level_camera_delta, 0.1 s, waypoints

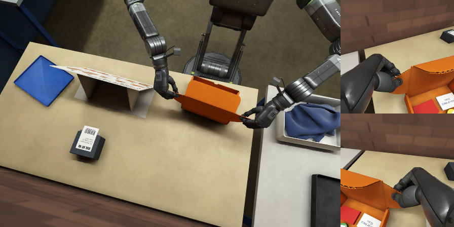R 8 816 363, 54 82 -20, -36 0 -93, 0, tips 15 39 124, 21 51 126, 2 49 125, -13 48 121, -27 49 109. L 293 815 255, -54 82 20, 36 0 93, 0, tips 15 -42 124, 20 -54 125, 1 -52 125, -13 -50 121, -27 -50 109. Base. Camera 1818, -2 95 32, 100 2 0

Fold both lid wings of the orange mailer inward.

R500500500499500501500t504536480i497476488m503490494r501496498l500500500 L500500501499500501500t504463479i500519491m503512493r501504498l500500500 B500500500
